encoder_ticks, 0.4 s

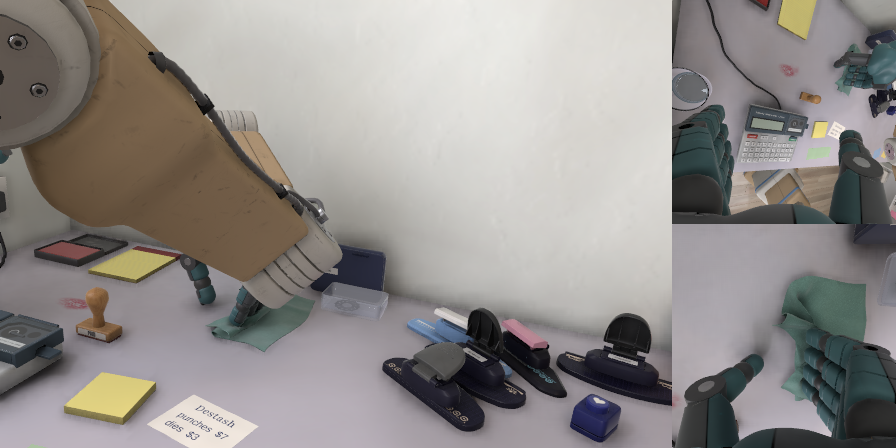R joints 31 45 75 -137 107 -44, 541 -512 30, -2 0 -100, -74 -68 2, 59, tips 0 -44 180, 43 41 184, 14 41 184, -14 41 184, -43 41 184. L joints 74 -6 57 38 -116 106, 598 -119 235, -15 -40 -90, -40 -81 42, 156, tips 0 97 180, 43 -93 183, 14 -93 183, -14 -93 183, -43 -93 183. Torso joints 437. Camera -293 -282 426, 86 -43 -29, -43 -90 7
2397,2565,2902,487,3264,1543,59,0,-44,180,43,41,184,14,41,184,-14,41,184,-43,41,184,2889,1984,2692,2485,734,3255,156,0,97,180,43,-93,183,14,-93,183,-14,-93,183,-43,-93,183,437

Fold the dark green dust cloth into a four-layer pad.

2374,2589,2924,528,3245,1552,44,0,-36,180,43,33,184,14,33,184,-14,33,184,-43,33,184,2888,1984,2692,2484,734,3255,156,0,97,180,43,-93,183,14,-93,183,-14,-93,183,-43,-93,183,437
